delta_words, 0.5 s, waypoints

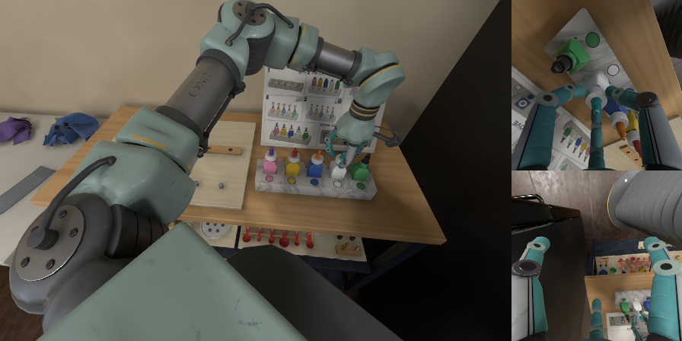R 394 281 -10, 0 100 0, -76 0 65, 142, tips 0 -82 147, 71 41 147, -71 41 147. L 247 431 423, 0 100 0, -22 0 -98, 35, tips 0 24 146, 23 -13 146, -23 -14 146. Base. Head 41 49. Camera 1403, 0 75 66, 100 0 0

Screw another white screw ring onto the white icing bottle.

R right 0 ccw 1 L right 0 ccw 73 close 1t500500500i499500500m502502500 B500500500 E499500
